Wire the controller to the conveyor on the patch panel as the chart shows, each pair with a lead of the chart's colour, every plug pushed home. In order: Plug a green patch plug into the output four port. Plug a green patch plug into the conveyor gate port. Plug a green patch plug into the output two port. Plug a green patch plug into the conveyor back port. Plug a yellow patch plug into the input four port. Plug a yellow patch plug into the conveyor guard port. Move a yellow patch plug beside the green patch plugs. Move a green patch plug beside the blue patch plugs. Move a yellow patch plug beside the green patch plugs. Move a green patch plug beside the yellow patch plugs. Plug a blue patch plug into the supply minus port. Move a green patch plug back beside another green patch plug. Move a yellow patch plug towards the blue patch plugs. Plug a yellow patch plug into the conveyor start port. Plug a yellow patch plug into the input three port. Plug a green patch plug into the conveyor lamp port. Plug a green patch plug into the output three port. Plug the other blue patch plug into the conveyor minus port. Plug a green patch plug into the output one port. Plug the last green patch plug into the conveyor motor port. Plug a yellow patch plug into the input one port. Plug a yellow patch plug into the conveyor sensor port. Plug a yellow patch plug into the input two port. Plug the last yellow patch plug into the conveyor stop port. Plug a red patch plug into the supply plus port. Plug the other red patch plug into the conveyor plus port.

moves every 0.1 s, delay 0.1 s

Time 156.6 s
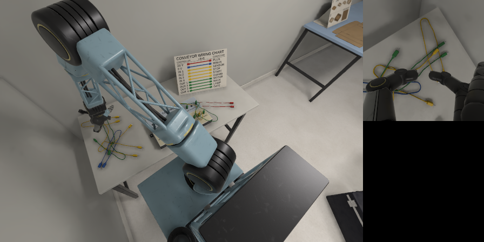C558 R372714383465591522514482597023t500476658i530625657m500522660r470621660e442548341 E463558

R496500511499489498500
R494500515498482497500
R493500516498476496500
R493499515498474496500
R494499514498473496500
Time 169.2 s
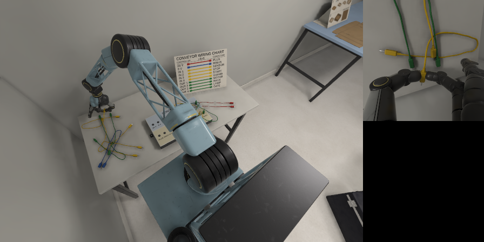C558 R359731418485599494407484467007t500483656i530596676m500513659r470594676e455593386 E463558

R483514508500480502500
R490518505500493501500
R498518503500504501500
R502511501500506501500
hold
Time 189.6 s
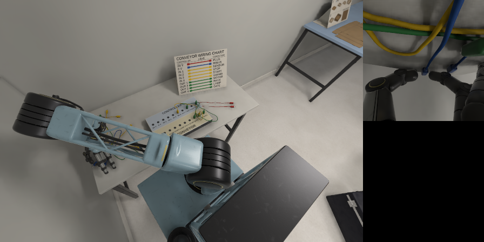C558 R367740321481573435593491463023t500476657i530626656m500522660r470623658e408592311 E463558

R501506500m500495500
Rt500504501m500495500r500502498
Rt500503501m500495500
Rm500495500
Rt500502501m500495500
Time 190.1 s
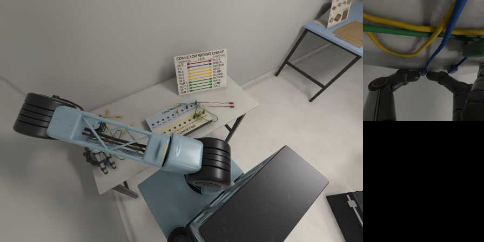C558 R367740322481573435592491463011t500481657i530627655m500515660r470622659e408592311 E463558

Rt500500499i500497503m500496498r500502498
Rt500506497i500493506m500488493r500499501
Rt500511494m500481487r500496504
R502505500500500501500t500512494i500493506m500480487r500492506
Rt500514494i500493506m500479488r500491507
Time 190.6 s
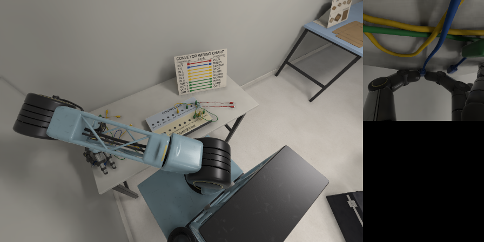C558 R367741321482574435592490463007t500481656i530626656m500512658r470617663e407592311 E463558

Rt500513494i500493506m500480488r500492506
R501503500r500492505
R502493503502496501500r500494504
R502480506504491501500i500493506r500495503
R501461510506484501500t500513493i500492506r500494503e505474483
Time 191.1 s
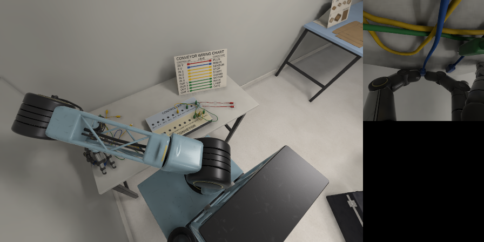C558 R368737323485575436594491468007t500482656i530620661m500512659r470607671e409589310 E463558

R502449514508480500500t500512494i500492506m500481489r500495503e507468477
R502446518509477500500t500513493i500492506m500479487r500496502e508469477
R504450521509475500500i500492505r500496502e507475480
R505455524509473500500i500492505
R505459525510473501500i500492505r500497501
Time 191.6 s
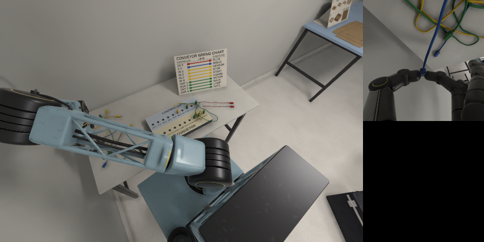C558 R370712333509584447600494507007t500482656i530609669m500512659r470600674e412574299 E463558

R506461527510473502500i500492505r500497501
R507461527509473503500i500492505m500479488r500497501
R506461527509473503500i500491504r500497501e509480487
R506461527509474504500e510479486
R506462525508474505500
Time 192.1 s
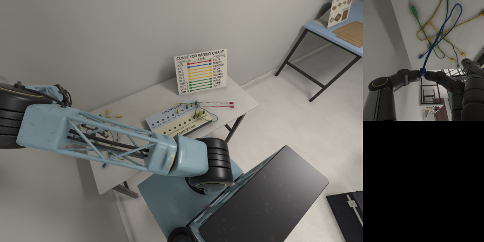C558 R373692347523593469586496551007t500482657i530596675m500512659r470595676e417563293 E463558

R507463525507473505500
R509464524506472506500
R510466522506472506500
R512469519505473506500
R513472516504473506500
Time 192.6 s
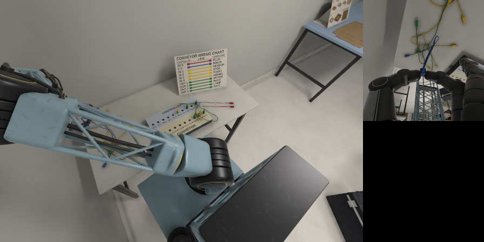C558 R378674359521597490552497585007t500482657i530595676m500512659r470595676e427547291 E463558

R514474514503472506500
R514475513502472506500e527470499
R515476512501472506500e528471502
R515476512500473506500e530471506
R516476512500473506500
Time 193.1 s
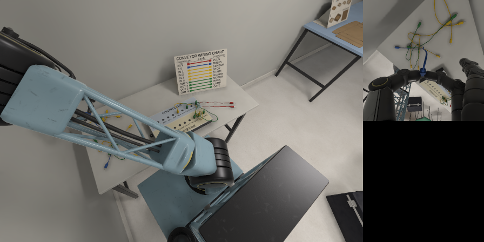C558 R385662366512599501505498600007t500482657i530595676m500512659r470595676e442532292 E463558

R517477512499473506500
R519480512498473506500
R522484513497473506500
R532493515497474507500
R540503517496475507500
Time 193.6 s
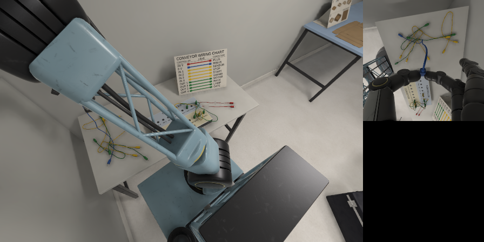C558 R396653373500600501457499590007t500482657i530595676m500512659r470595676e460519301 E463558

R547512517496478506500
R549519517495482506500
R547522515495485506500e518497528
R545522515495486506500
R542523513494488505500e510503529
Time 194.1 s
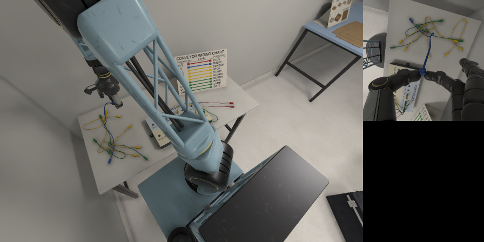C558 R420663381490599491429499571007t500482657i530595676m500512659r470595676e472515316 E463558

R538525512493491506500e506507531
R535526511492494507500e505509535
R535529509490496508500e502514540
R538535509488498510500e492523545
R538538509487499511500e489530550
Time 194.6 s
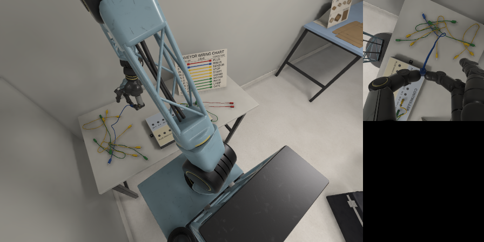C558 R439677386479594474422500563007t500482657i530595676m500512659r470595676e473521335 E463558

R534537509487500511500e496532554
R533534508488500511500e506533557
R533535508487500510500
R533538508487501510500
R527543507488501510500
